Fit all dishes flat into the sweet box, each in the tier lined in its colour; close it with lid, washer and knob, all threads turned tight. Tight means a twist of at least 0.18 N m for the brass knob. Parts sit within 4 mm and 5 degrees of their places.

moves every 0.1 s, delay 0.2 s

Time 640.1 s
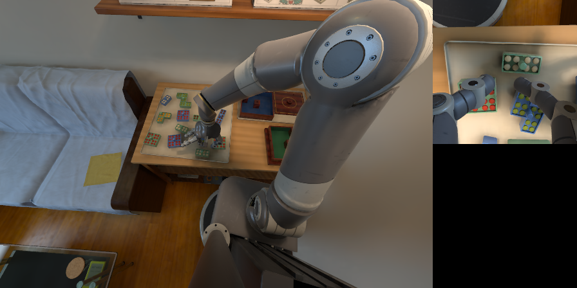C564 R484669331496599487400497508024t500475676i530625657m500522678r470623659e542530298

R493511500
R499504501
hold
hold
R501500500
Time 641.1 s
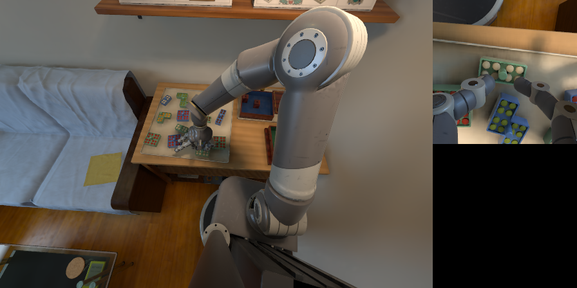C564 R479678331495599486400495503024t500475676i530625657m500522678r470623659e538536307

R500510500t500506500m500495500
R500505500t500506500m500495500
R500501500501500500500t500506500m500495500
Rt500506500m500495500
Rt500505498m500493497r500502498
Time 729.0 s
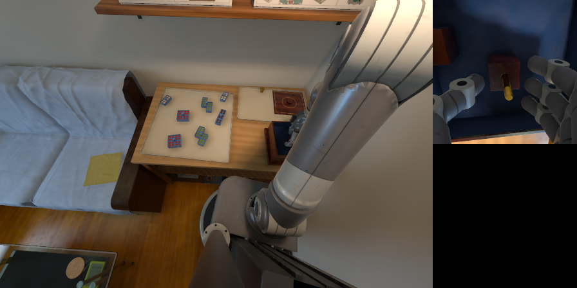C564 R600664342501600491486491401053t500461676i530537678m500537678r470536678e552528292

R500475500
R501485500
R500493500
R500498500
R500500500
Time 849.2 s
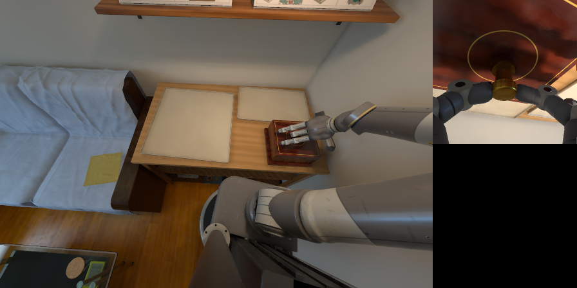C564 R603655343483591537405494470024t500475657i530598675m500522659r470595676e583526250

hold
R500500500
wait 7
Rt500510495i500499500m500483492
Rt500504498m500493497
Rt500499500i500501500m500500501
Rt500498500i500501500m500501500
Rt500497500m500502500
Rt500496500m500503499
Rt500495500i500512493m500506500r500513493
Rt500496501i500515491m500506501r500517491
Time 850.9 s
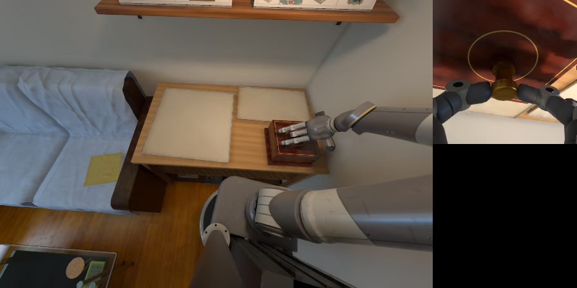C564 R603655343483591537405494471030t500472657i530598675m500525659r470595676e583527250

Rt500498501i500515490m500504501r500517490
Ri500513490m500501501r500516489
Ri500512490r500513490
R500500500499500499500i500510492r500510492
R499501500498500499500e499499503
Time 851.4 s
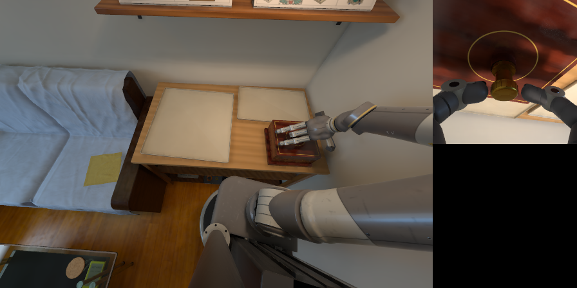C564 R603655343483591537405494471039t500468658i530618662m500530660r470619662e584527250

R499501500494500497500r500503497e496498509
R500500500489500495500i500501499
R499499501484500493500e489497525
R498499501481500492500e496500525
R501499500483500492500
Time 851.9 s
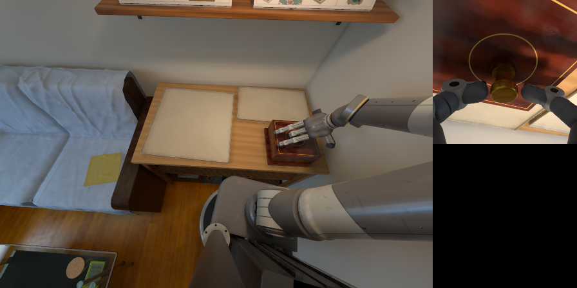C564 R602656342488596526404496471038t500468658i530624657m500530660r470624657e581526254

R501500500486500493500t500504500m500496500
R500500500490500495500t500511500m500489500
R500500500494500497500t500503499i500499502m500495498r500498502
Rt500507497i500495505m500489494r500494505
Rt500510494i500493506m500483490r500493506
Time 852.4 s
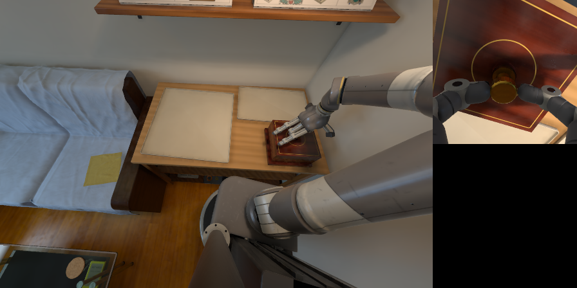C564 R603655342500600500404500471027t500473658i530625657m500524660r470624657e580526266

Rt500512494i500491507m500481490r500492506
Rt500514494i500492506m500481491r500492506
R499499500500501500500t500514494i500492506m500481491r500492506
R499499500500509500500i500492505r500492505
R499499500500519500500i500492505r500492505
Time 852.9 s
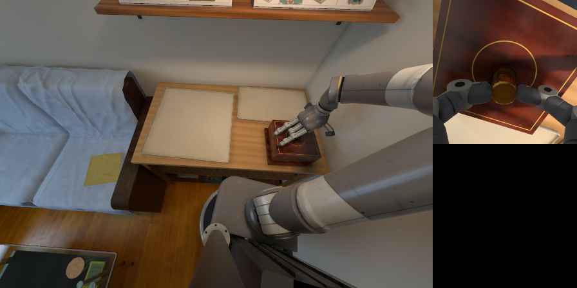C564 R603655342500600500404500472024t500474657i530614666m500522658r470613666e580526267

R499500500500533500500i500492505r500492505
R499500500500545500500i500492505m500480490r500492505
R499500500500551500500i500492504r500492505
R499500500500553500500t500514493i500495502r500493504
R499500500500553499500i500497501m500481491e493498503
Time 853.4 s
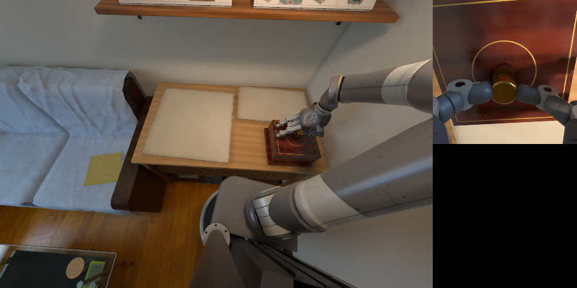C564 R603655342500600500407500537024t500474657i530601674m500521659r470601673e576525269

R499500500500552499500i500496502r500498501
R498500501501552500500
R498500501501553500500
R498500501500552500500
R498500501500551500500
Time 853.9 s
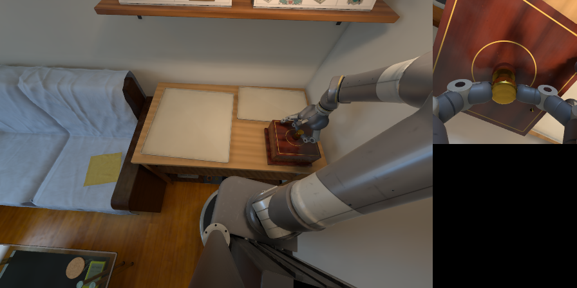C564 R603656342500600500481500598024t500474657i530595676m500522659r470597676e572525272

R498500501500551500500
R499500501500550500500
R499500502500550500500
R499500502500551499500
R499500502500550499500
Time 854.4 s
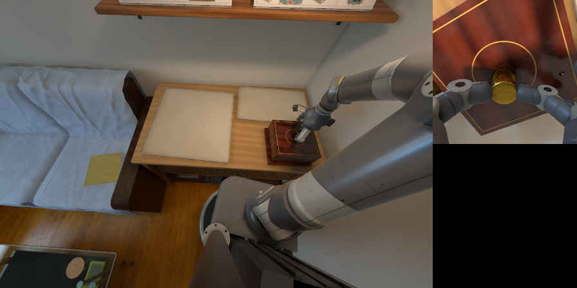C564 R603656342500600500569500572024t500475657i530595676m500522659r470597676e569524274

R499500502500550500500
R499500502500550500500e498500501
R499500502500550500500
R500500502500550500500
R500500502500550500500
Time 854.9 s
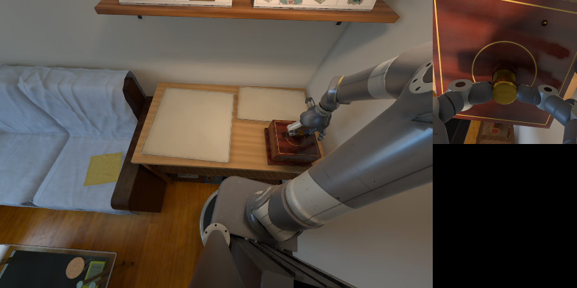C564 R603655342500600500599500485024t500475657i530595676m500522659r470597676e567524275

R500500502500550499500
R500500502500550499500
R500500502501550500500
R500500501501550500500
R500500501500549500500t500510495m500485494r500499500
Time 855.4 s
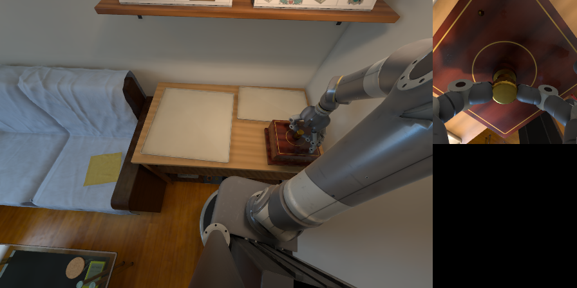C564 R603655341500600500554499416024t500475657i530595677m500522659r470597676e564524276

R501500501500539500500t500504498m500494498r500499500
R501500501500524500500t500499500m500500501r500501500
R501500500500504500500t500498500m500501500r500501500
R501500500500484500500t500497500m500502500
R501500500500467500500t500496500m500503500
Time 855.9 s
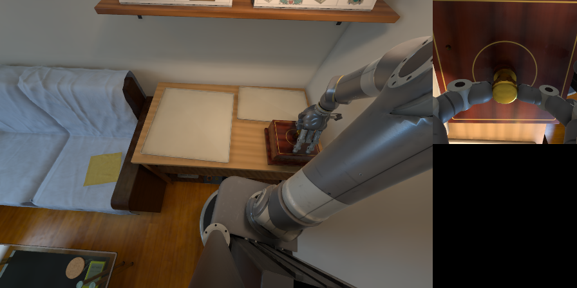C564 R603655342500600500492500400027t500473658i530595677m500524660r470598676e562524277

R500500500500456500500t500495500i500515492m500505500r500513492e507500496
R500500500500451500500i500520488m500505500r500516491
R501500500500450500500t500498500i500521487m500503500r500516490
R500500501500450501500i500515489r500514490
R500500501500451501500i500511491r500510492
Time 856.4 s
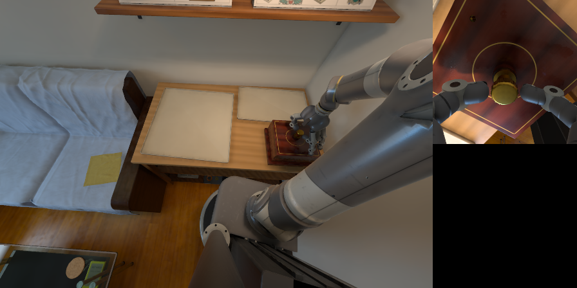C564 R603656342501600500566499425038t500469657i530612667m500530660r470612667e565524276

R501500500500451500500i500507494r500509492
R500500500500450500500
R499500501500450500500
R500500501500451500500i500501499
R500500500500451500500r500501499
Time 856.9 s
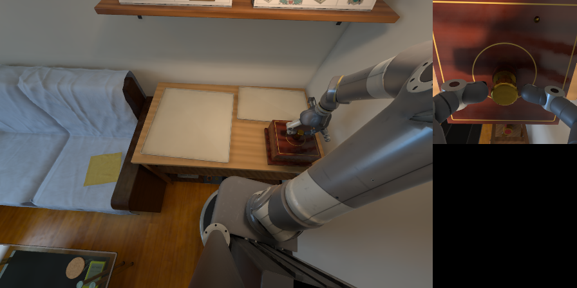C564 R603656342500600500599500510038t500468657i530624658m500530660r470623658e567524275

R500500500500450500500e508501496
R500500500500450500500
R500500500500450500500
R499500500500450500500
R499500500499449500500
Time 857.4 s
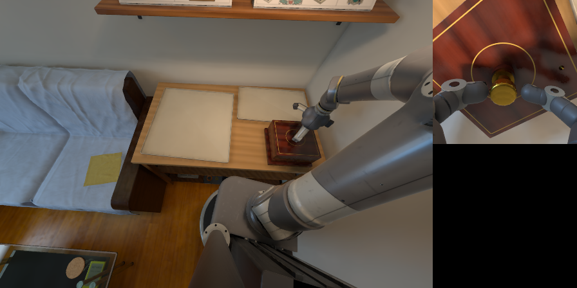C564 R603656342500600500549500587038t500468657i530624657m500530660r470624657e570524273

R500500500499448500500
R500500500500448500500
R500500500500449500500
R500500500500449500500e510502494
R499500500500448500500
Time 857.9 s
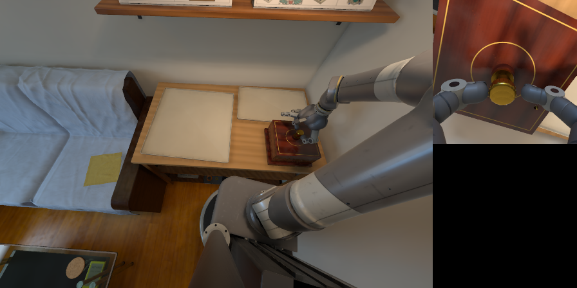C564 R603656342501600500463500593038t500468657i530624657m500530660r470624657e572525272

R500500499500448500500
R499500499499448500500t500508500m500493500
R500500500499449500500t500501500m500498499
R501500500500453500500t500505498i500496504m500491496r500497503
R500500500500464500500t500509496i500493506m500486493r500494505
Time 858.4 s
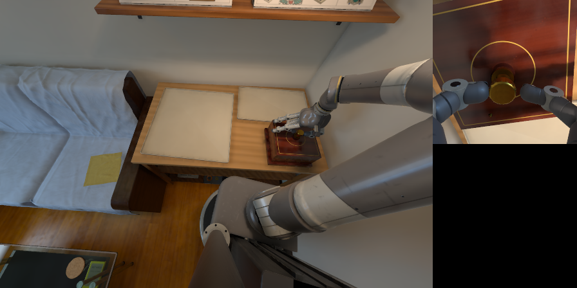C564 R603656342500600500401500510031t500471658i530624657m500526660r470624657e578526268

R499500499500479500500t500514494i500493506m500480490r500493506
R500500500500500500500i500492506m500483492r500492506
R500500500500520500500t500513495i500492506m500482492r500492506
R499500500500537500500t500513495i500492506r500492506e495499503
R499500500500548500500i500492505r500492505
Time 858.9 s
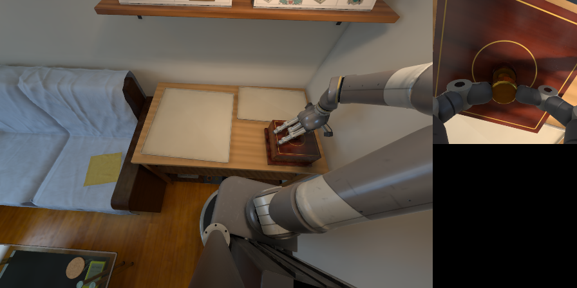C564 R603656342500600500402500483024t500474656i530616664m500521657r470616663e579526267

R499500500500552500500i500492505r500492505
R499500500500553500500i500492505r500492505
R499501500500553500500i500492505m500482491r500492505
R499501500500552500500r500492504
R498500501500553500500r500493504
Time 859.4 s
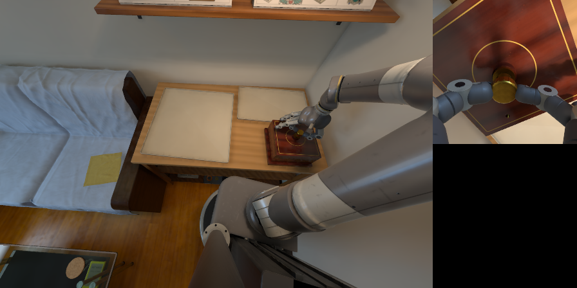C564 R603655342500600500426501567024t500474657i530604672m500521658r470605671e575525270

R498501501501553500500r500494503
R498501501501552500500
R498500501500552500500
R498501501500552500500
R498501502500552500500e497500503
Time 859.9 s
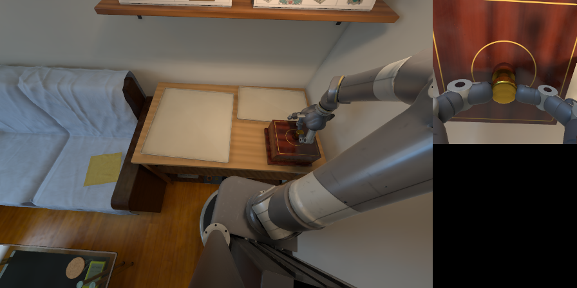C564 R603656342500600500525500597024t500474657i530599675m500521658r470595676e570524273

R499500502500551500500
R499501502500550500500
R499501502500550499500
R499500502500550499500
R499501502500550499500
